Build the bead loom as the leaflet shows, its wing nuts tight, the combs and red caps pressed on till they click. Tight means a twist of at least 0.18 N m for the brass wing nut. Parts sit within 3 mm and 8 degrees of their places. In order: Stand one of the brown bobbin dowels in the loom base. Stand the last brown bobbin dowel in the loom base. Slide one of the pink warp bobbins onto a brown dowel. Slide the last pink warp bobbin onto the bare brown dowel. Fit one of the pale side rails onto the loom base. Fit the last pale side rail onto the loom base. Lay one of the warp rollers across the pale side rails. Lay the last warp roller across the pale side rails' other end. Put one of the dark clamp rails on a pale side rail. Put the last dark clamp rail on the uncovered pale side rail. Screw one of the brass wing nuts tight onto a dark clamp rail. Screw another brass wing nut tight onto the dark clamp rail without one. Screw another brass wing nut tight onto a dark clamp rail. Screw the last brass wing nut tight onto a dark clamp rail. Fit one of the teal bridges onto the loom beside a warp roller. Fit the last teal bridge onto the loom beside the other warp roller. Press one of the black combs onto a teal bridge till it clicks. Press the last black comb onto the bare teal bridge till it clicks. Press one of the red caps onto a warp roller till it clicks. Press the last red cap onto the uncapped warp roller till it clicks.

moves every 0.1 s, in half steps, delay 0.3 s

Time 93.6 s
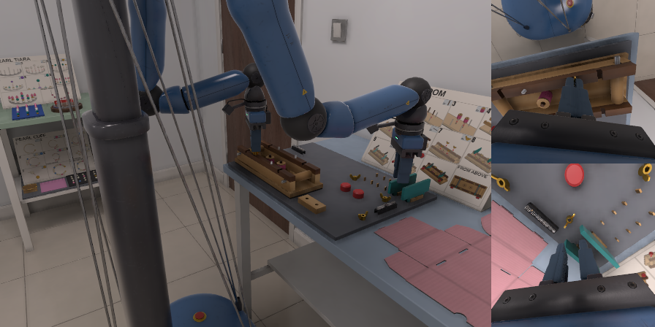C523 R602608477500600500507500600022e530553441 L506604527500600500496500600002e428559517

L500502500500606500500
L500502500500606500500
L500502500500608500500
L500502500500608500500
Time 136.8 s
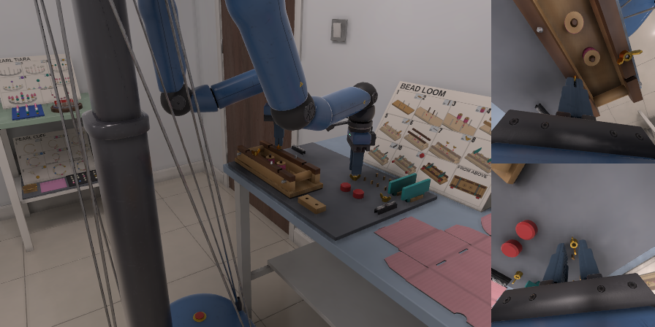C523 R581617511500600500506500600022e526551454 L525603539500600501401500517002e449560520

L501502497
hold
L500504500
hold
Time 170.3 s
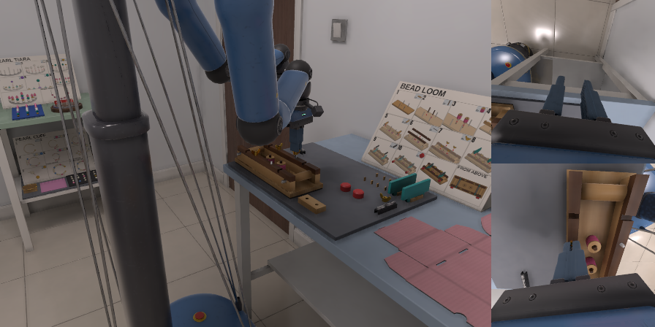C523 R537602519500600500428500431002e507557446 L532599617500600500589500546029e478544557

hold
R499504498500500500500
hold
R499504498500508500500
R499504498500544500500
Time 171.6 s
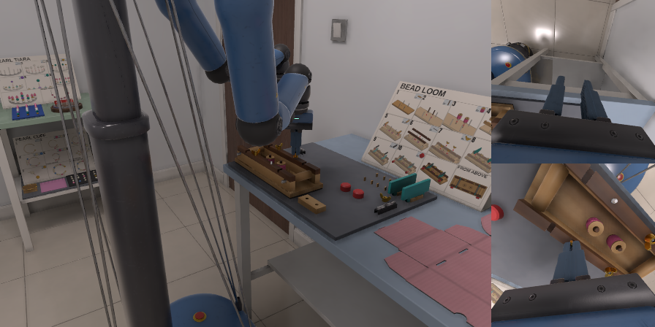C523 R537604519500600500404500527002e507557446 L532599617500600500589500546029e478544557

R500502500500606500500
R500502500502606499500
R500502500502608499500
R500502500500608500500
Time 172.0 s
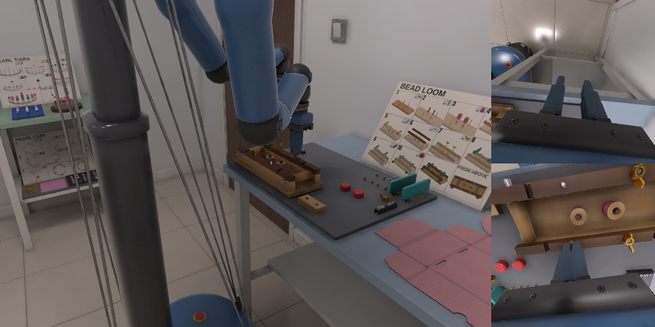C523 R536604519500600499463501593002e507557446 L531599617500600500589500546029e478544557

R500502500500606500500
R500502500500606500500
R500502500500606500500
R500502500500608500500
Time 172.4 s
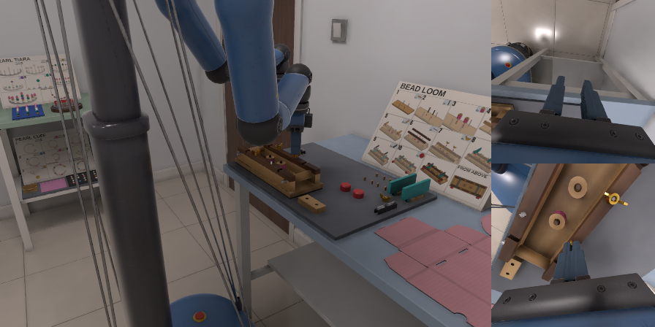C523 R536604519500600500532500595002e507557446 L532599617500600500589500546029e478544557

R500502500500608500500
R500502500500606500500
R500502500500600500536
R500502500500562500500
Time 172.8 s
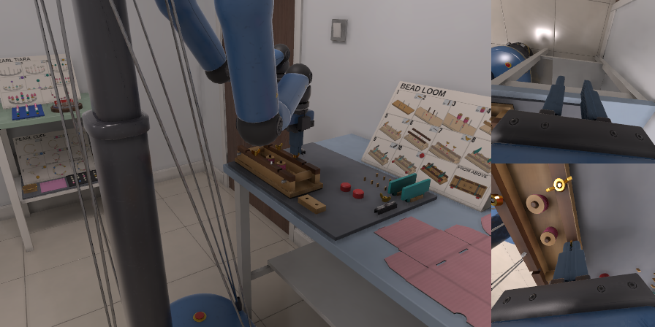C523 R537604519500600500591500542002e507557446 L532599617500600500589500546029e478544557

R499502498500522500500
hold
hold
R500498500
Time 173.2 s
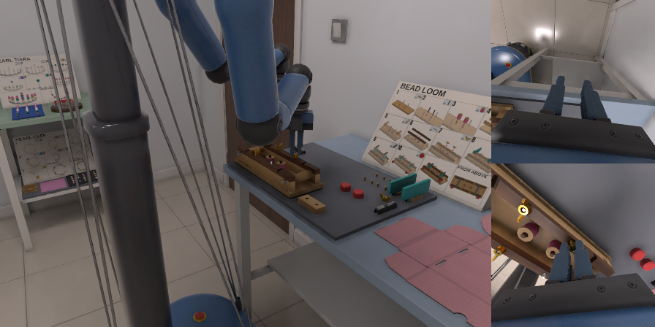C523 R537604519500600500599500486019e507557446 L532599617500600500589500546029e478544557

R500498500500492500500
R500498500500454500500
R500500500500414500500
R500500500500396500500
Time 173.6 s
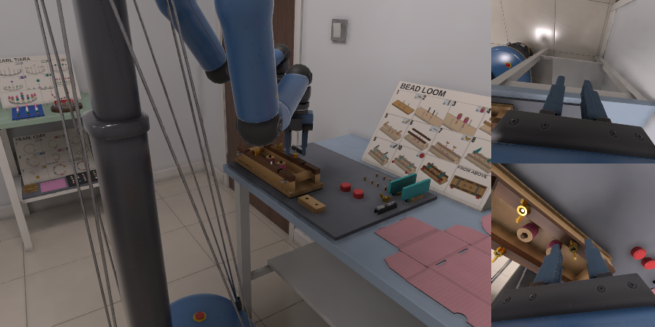C523 R537604519500600500599500488038e507557446 L532599617500600500589500546029e478544557

R500500500500392500500
R497498499500392500500
R497498499500392500500
R499500498500392500500
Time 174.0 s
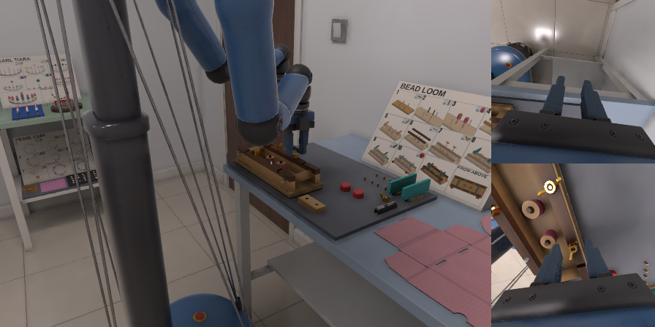C523 R537604519500600500587500549038e507557446 L532599617500600500589500546029e478544557

R500500500500392500500
R500500500500392500500
R500498500500392500500
R499498498500392500500
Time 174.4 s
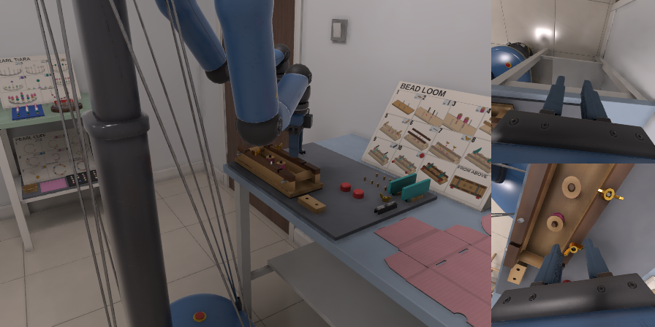C523 R536604519500600500513500599038e507558446 L532599617500600500589500546029e478544557

R499500498500392500500
R499500498500392500500
R502500499500392500500
R502500499499392498500
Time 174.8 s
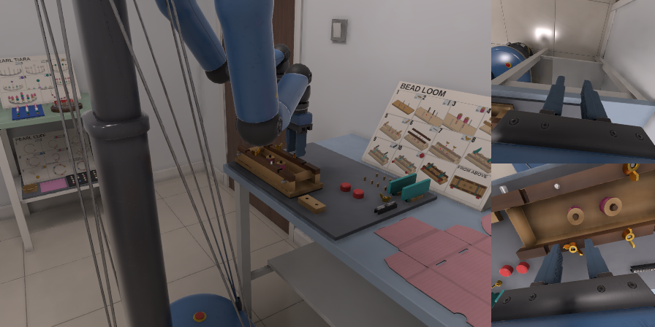C523 R536604519500600500435500576038e507558446 L532599617500600500589500546029e478544557

R500498500499392498500
R500498500498392501500
R500500500498392501500
R500500500500392500500
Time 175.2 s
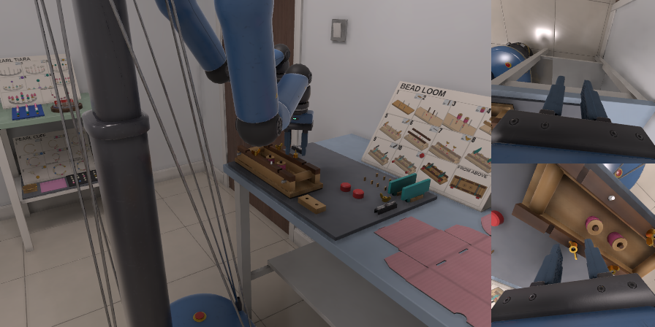C523 R537604519501600500400501504038e507558446 L532599617500600500589500546029e478544557

R500498500500392500500
R500498500500392500500
R500500500500392500500
R500500500500392500500
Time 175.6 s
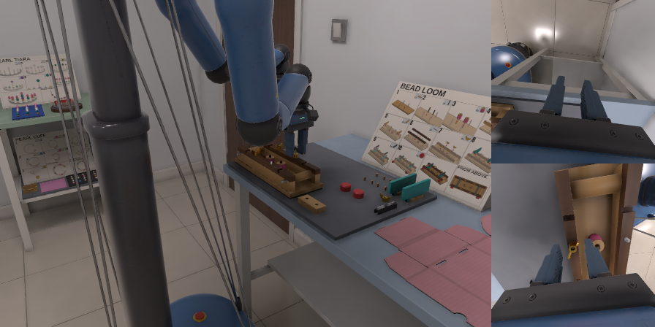C523 R537604519500600500430500429038e507557446 L532599617500600500589500546029e478544557

R500498500500392500500
R500498500500392500500
R500500500500394500462
R500500500500392500500
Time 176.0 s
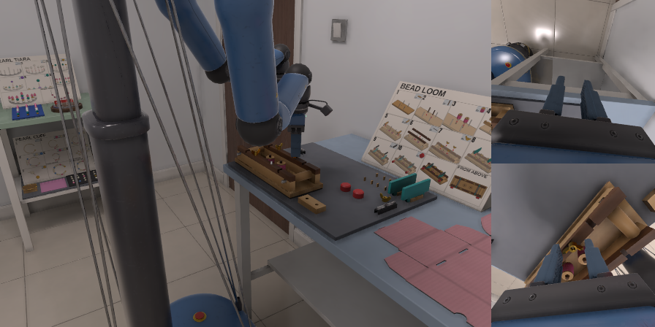C523 R537604519500600500495500400038e507557446 L532599617500600500589500546029e478544557

R500500500500400500500
R500498500500438500500
hold
hold
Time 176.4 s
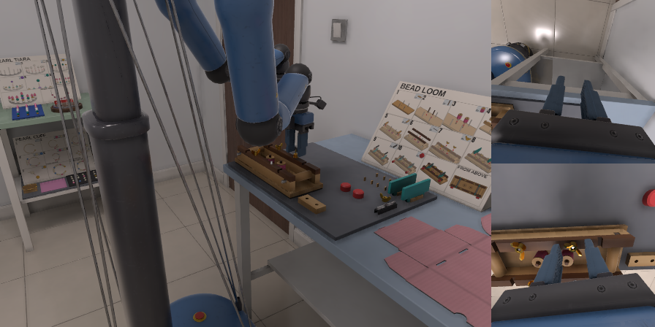C523 R537604519500600500570500428038e507557446 L532599617500600500589500546029e478544557

R499500498500500500500
hold
hold
hold
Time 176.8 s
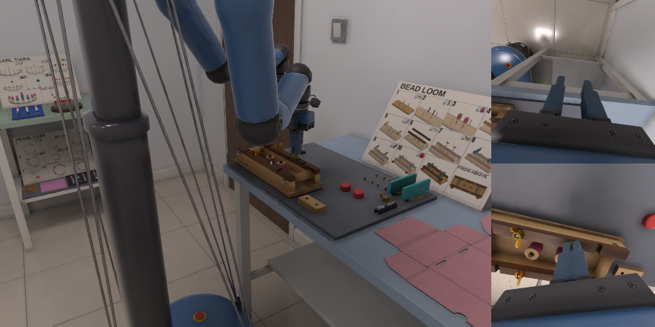C523 R537604519500600500581500442003e507557446 L532599617500600500589500546029e478544557

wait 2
R499500498500546500500
R499500498500592500500
R499500498500608500500
R499500498500608500500
R499500498500608500500
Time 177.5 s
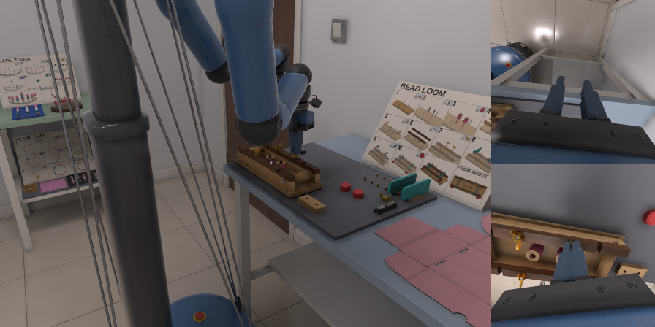C523 R537604519500600500565500424002e507557446 L532599617500600500589500546029e478544557

R499500498500608500500
R499500498500608500500
R499500498500608500500
R499500498500608500500
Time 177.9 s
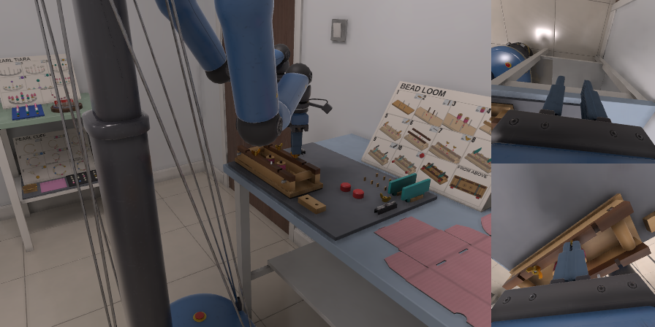C523 R537604519500600500498500400002e507558446 L532599617500600500589500546029e478544557

R499500498500608500500
R499500498500608500500
R499500498500608500500
R497500499500608500500
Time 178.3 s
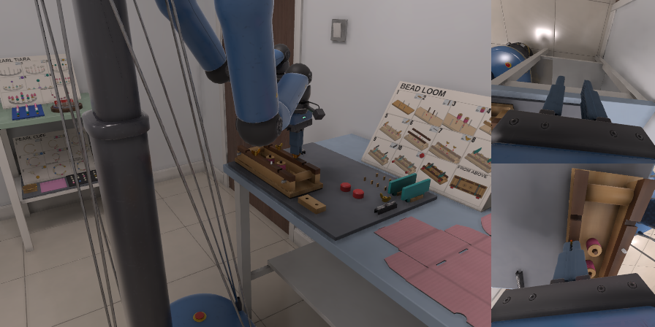C523 R537604519500600500425500434002e507558446 L532599617500600500589500546029e478544557

R497500499500608500500
R497500499500608500500
R497500499500608500500
R498500501500608500500
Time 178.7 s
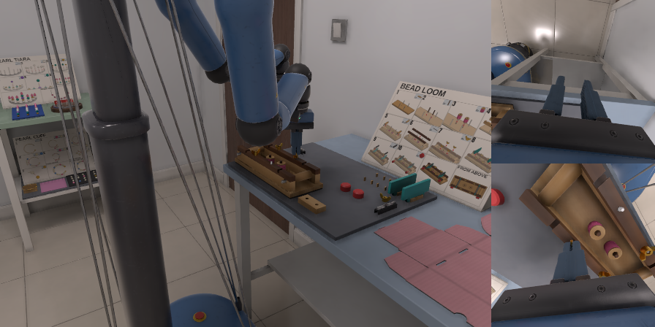C523 R537604519501600500401501510002e507558446 L532599617500600500589500546029e478544557

R500500500500610500500
R500500500502608499500
R500500500502608499500
R500500500502608499500
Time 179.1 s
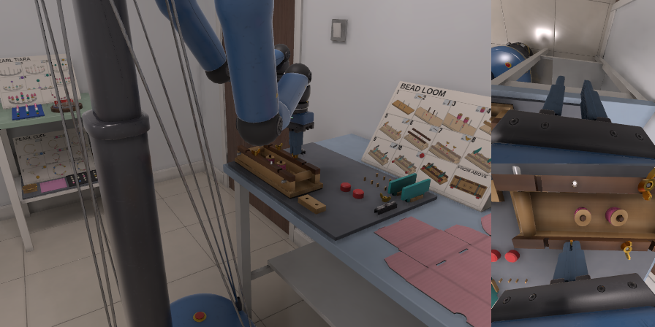C523 R536604519500600499441501580002e507557446 L532599617500600500589500546029e478544557

R500500500500608500500
R500500500500608500500
R500500500500608500500
R500500500500608500500
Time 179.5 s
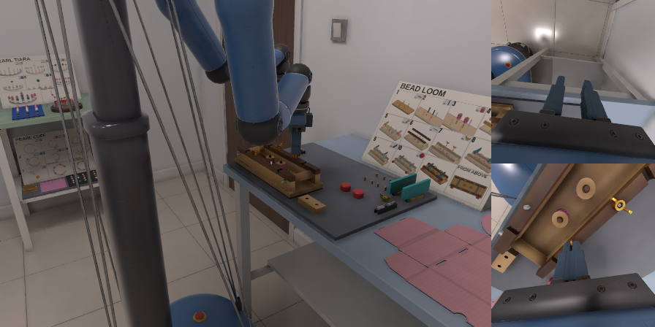C523 R536604519500600500519500598002e507557446 L532599617500600500589500546029e478544557

R500500500500608500500
R500500500500608500500
R500500500500602500536
R500500500499562498500
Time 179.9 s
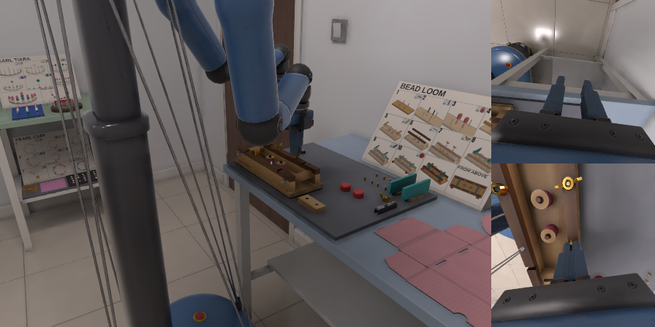C523 R537604519499600500590501543002e507557446 L532599617500600500589500546029e478544557

R500500500499522498500
hold
hold
hold
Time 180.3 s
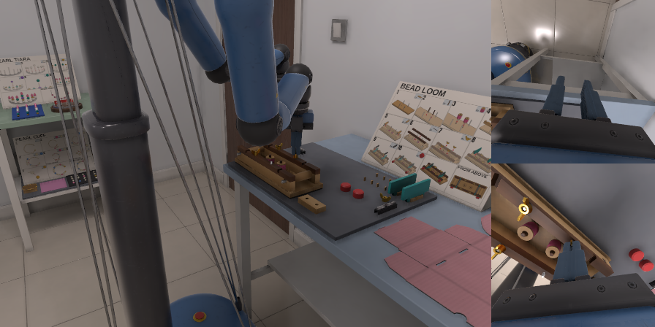C523 R537604519500600500599500485006e507557446 L532599617500600500589500546029e478544557

R499500498500492500500
R499500498500454500500
R500498500500412500500
R498498501500394500500
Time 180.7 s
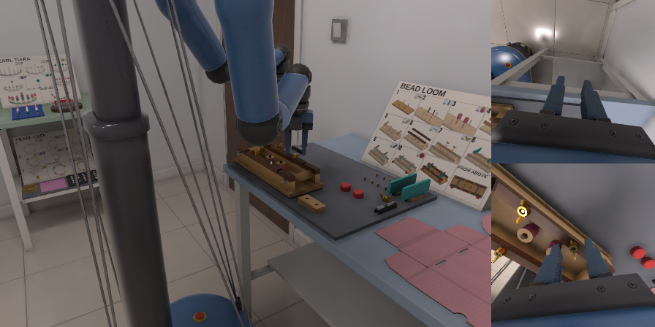C523 R537604519500600500599500485038e507557446 L532599617500600500589500546029e478544557

R498500501500392500500
R499500498500392500500
R499500498498392501500
R500500500498392501500
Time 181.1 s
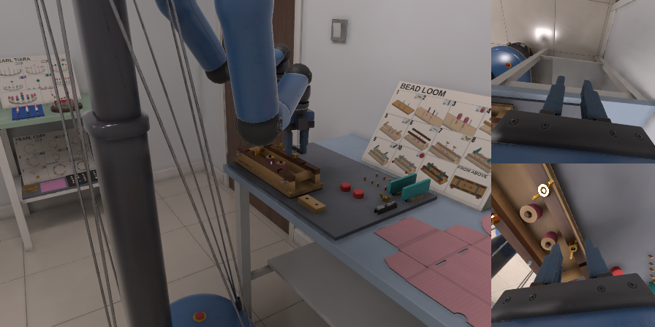C523 R536604519500600500592500539038e507557446 L532599617500600500589500546029e478544557

R500500500500392500500
R500498500500392500500
R499500498500392500500
R499500498500392500500
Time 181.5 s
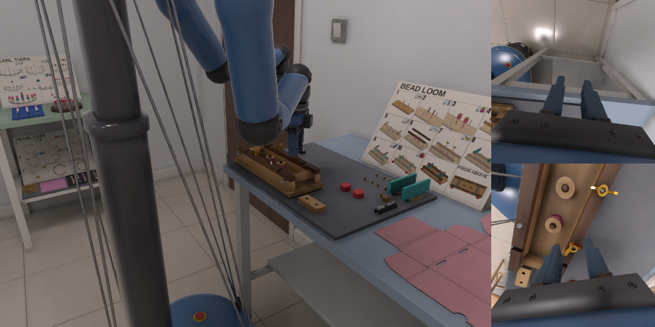C523 R536604519500600500533500594038e507557446 L532599617500600500589500546029e478544557

R499500498500392500500
R500500500498394501500
R502500499498392501500
R502498499500392500500
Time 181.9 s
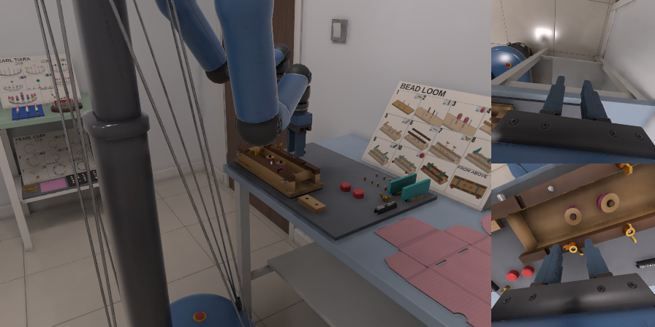C523 R536604519500600500452500588038e507558446 L532599617500600500589500546029e478544557

R500498500500392500500
R500500500500392500500
R500500500500392500500
R500500500500392500500
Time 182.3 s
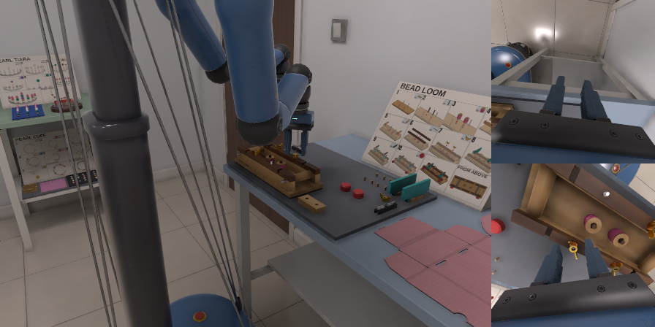C523 R537604519500600500401500514038e507557446 L532599617500600500589500546029e478544557

R500500500500392500500
R500500500500392500500
R500498500500392500500
R500498500500392500500
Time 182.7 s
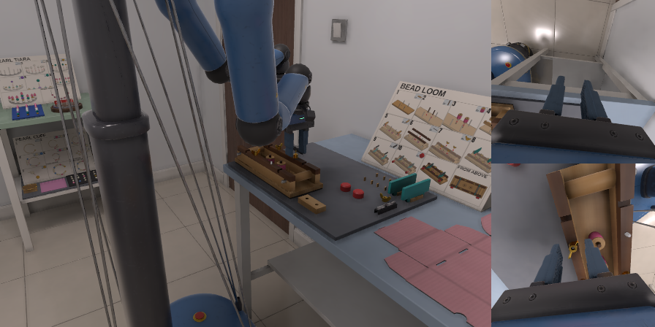C523 R537604519500600500417500445038e507557446 L532599617500600500589500546029e478544557

R500500500500392500500
R500500500500394500500
R500498500500394500462
R500498500500392500500
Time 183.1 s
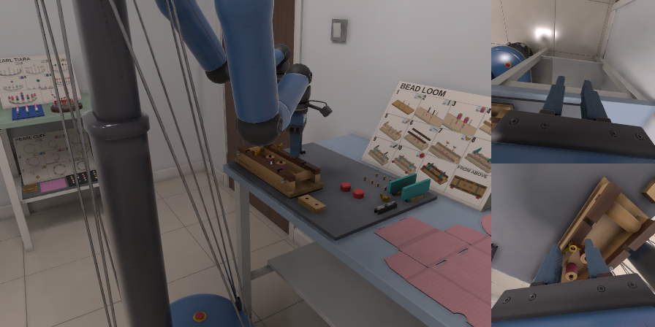C523 R537604519500600500495500400038e507557446 L532599617500600500589500546029e478544557

R500500500500400500500
R500500500500438500500
R500500500500478500500
hold
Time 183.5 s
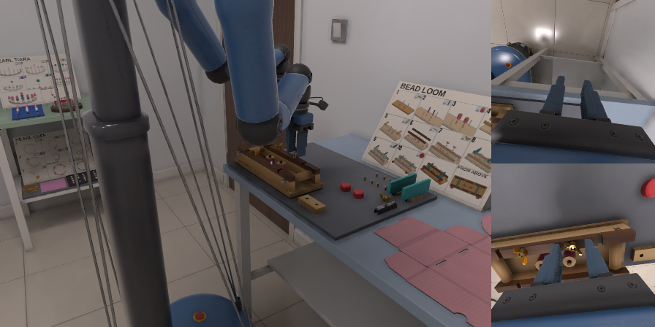C523 R537604519500600500569500428038e507557446 L532599617500600500589500546029e478544557

hold
hold
hold
hold
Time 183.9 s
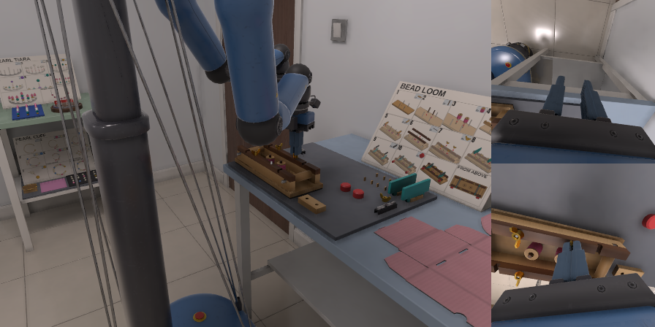C523 R537604519500600500582500442003e507557446 L532599617500600500589500546029e478544557

hold
hold
R499500498
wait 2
R500500496502546499500
R500500496502592499500
R500500496500608500500
R500500496500610500500
R500500496500610500500
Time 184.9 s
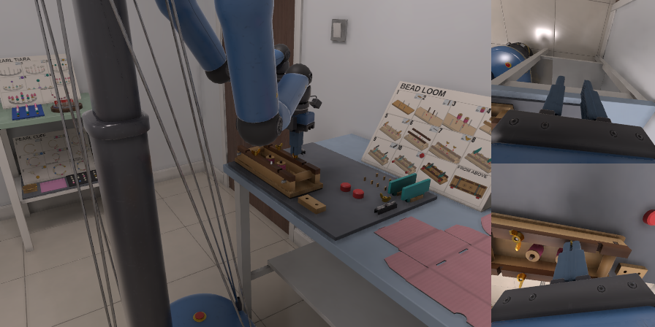C523 R537604519500600501565500424002e507558446 L532600617500600500589500546029e478544557

R498500496498610501500
R498500496498610501500
R498500496500610500500
R498500496500610500500
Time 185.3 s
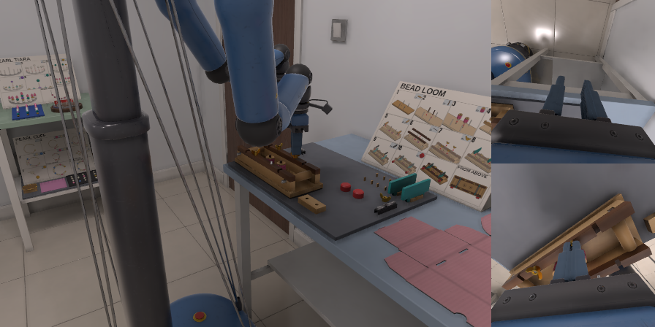C523 R537604519500600501499501400002e507558445 L532599617500600500589500546029e478544557

R498500496498610501500
R498500496498610501500
R498500496500610500500
R498500496500610500500
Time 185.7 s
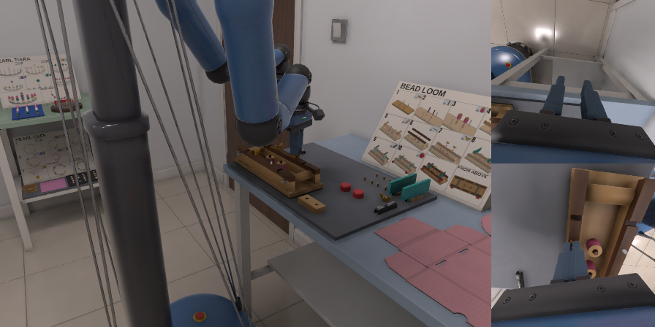C523 R537604519501600500418501442002e507558446 L532599617500600500589500546029e478544557

R498500496500610500500
R498500496500610500500
R498500496500610500500
R499500498500610500500
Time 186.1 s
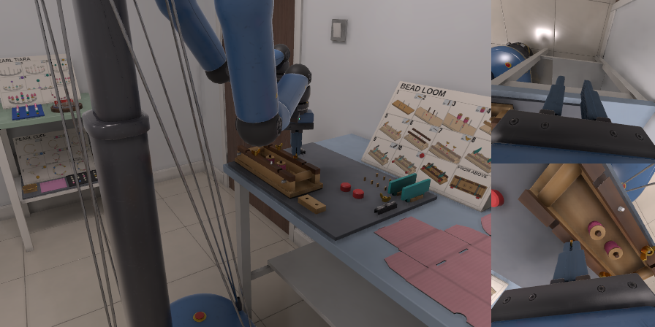C523 R537604519501600500401501511002e507558446 L532599617500600500589500546029e478544557

R499500498500610500500
R499500498500610500500
R499500498500610500500
R499500498500610500500
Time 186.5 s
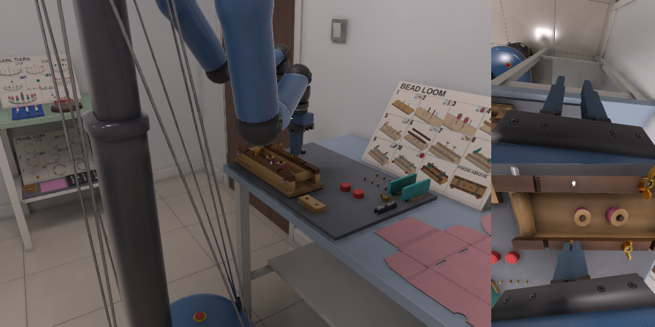C523 R536604519500600500450500587002e507557446 L532599617500600500589500546029e478544557

R499500498500602500536
R499500498500562500500
R499500498500522500500
hold
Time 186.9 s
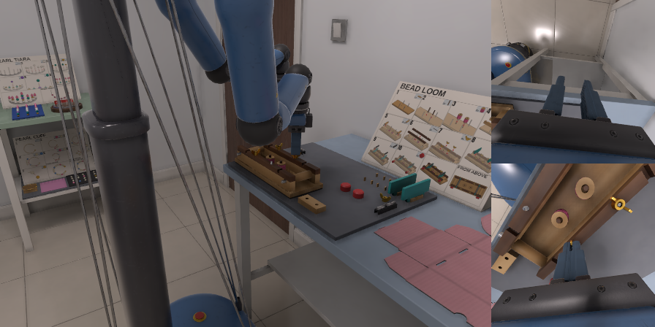C523 R536604519500600500531500595002e507557446 L532599617500600500589500546029e478544557

hold
R499498498
hold
hold
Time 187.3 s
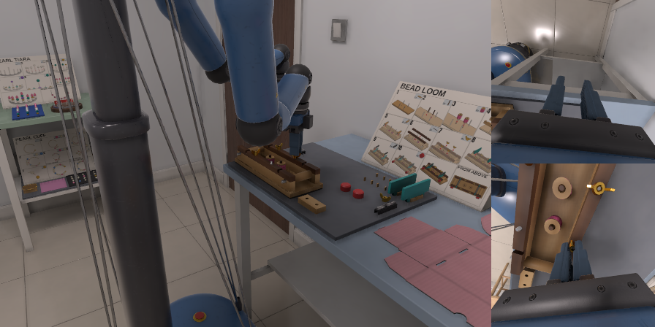C523 R536604519500600500548500588016e507558446 L532599617500600500589500546029e478544557

R500500500500492500500
R500500500500454500500
R500500500500414500500
R500498500500396500500
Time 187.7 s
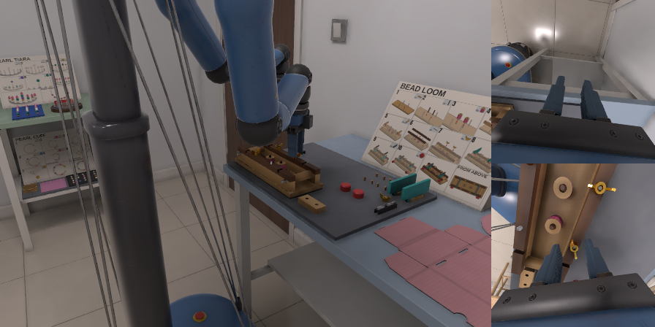C523 R536604519500600500548500588038e507558446 L532599617500600500589500546029e478544557

R500498500500390500500
R500500500500390500500
R499500498500392500500
R499500498500392500500
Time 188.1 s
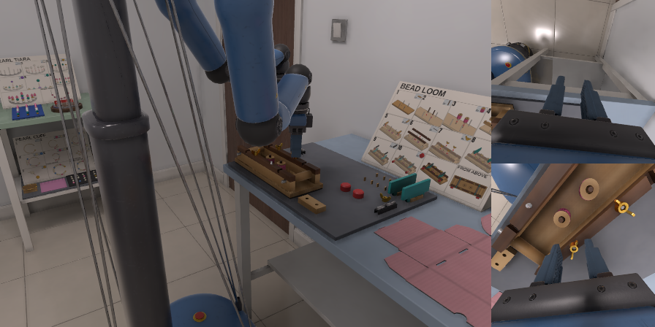C523 R536604519500600500484500599038e507558446 L532599617500600500589500546029e478544557

R502500499500392500500
R502500499500392500500
R500498500500392500462
R500500500500392500500
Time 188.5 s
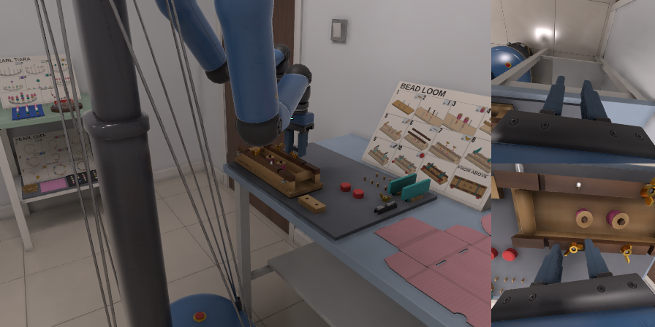C523 R536604519500600500422500563038e507558445 L532599617500600500589500546029e478544557

R500500500500400500500
R499500498500438500500
R500498500500478500500
hold
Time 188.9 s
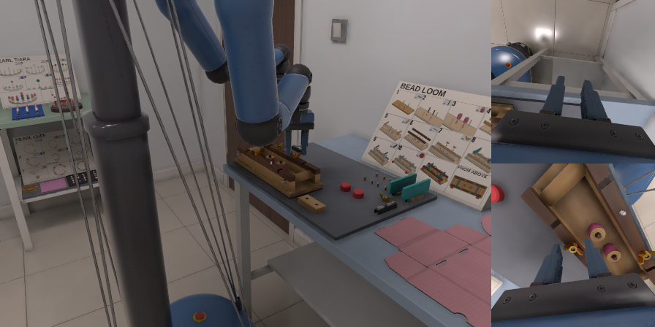C523 R537604519500600500401500485038e507558445 L532599617500600500589500546029e478544557

hold
hold
hold
hold
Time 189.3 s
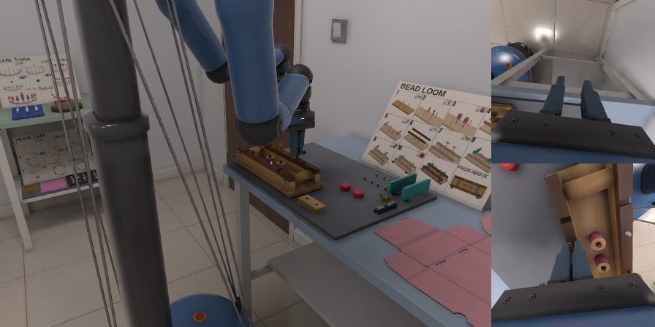C523 R537604519500600500409500458003e507558446 L532599617500600500589500546029e478544557

R497500499500542500500
R497500499500584500500
R497500499500598500500
R498500501500600500500
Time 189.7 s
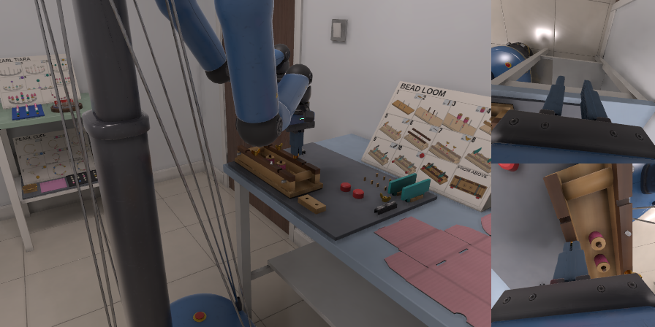C523 R537604519500600500407500462002e507558446 L532599617500600500589500546029e478544557

R500500500500600500500
R500500500500600500500
R500500500500600500500
R500500500500600500500
